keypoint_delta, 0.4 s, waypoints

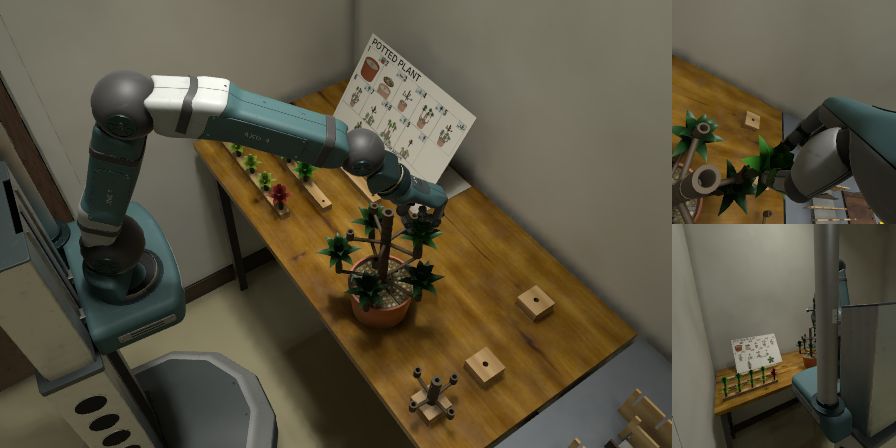R 154 882 717, 3 100 -7, 99 -2 12, 10, tips 16 30 124, 15 65 125, 6 45 63. Base. Camera 1976, 0 77 64, 100 0 0

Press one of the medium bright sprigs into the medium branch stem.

R500507502511499496491500495t504539480i508461479m500500500 B500500500
